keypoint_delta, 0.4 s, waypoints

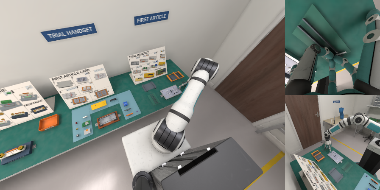R 486 806 651, -5 100 -3, 34 -1 -94, 3, tips 0 -9 132, 109 -35 132, 7 8 133, -6 7 133, -108 -35 133. Base. Camera 817, 0 82 57, 100 0 0

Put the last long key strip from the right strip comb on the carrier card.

R500497500501501496497501505t500501499i498501503m497498498r502499499l502501502
